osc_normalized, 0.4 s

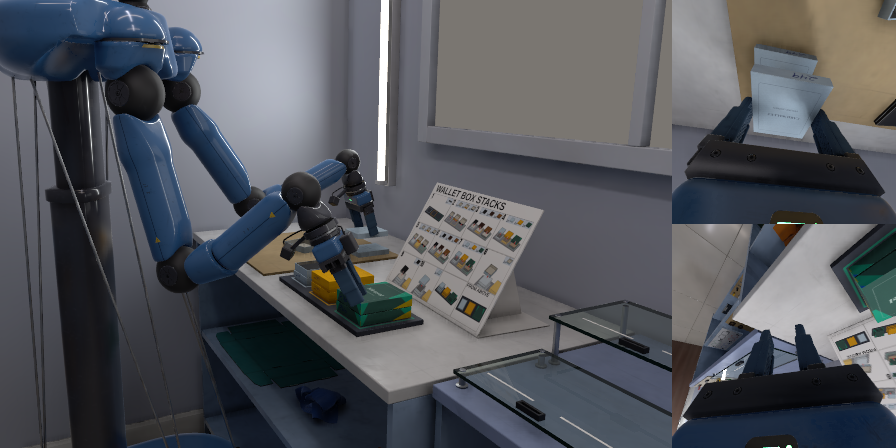R 515 -361 126, 47 -9 -88, 21 98 1, 32. L 605 401 84, 28 13 -95, -41 91 0, 82. Base. Camera 421 -1503 513, 5 98 -21, 100 -5 1

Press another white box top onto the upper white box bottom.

[0.000, 0.000, 0.000, 0.000, 0.000, 0.000, 0.32, 0.000, 0.000, 0.000, 0.000, 0.000, 0.000, -0.64, -0.163, 0.365, -0.003]
